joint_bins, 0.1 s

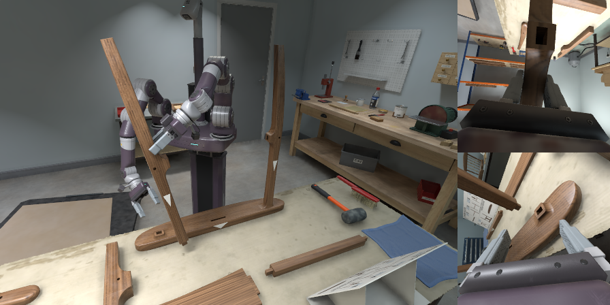R joints 1 40 85 44 -73 -55 -114, 438 -23 855, 36 77 -53, 35 -63 -69, 94. L joints 11 -10 54 70 61 43 -94, 564 147 1255, 62 -50 -61, 67 74 8, 39. Torso joints 809. Base. Camera 1143 632 1588, -84 -31 -43, -36 93 3

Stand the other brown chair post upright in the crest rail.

128 129 128 128 128 128 128 255 124 118 124 150 153 123 107 3 128 128 128 128
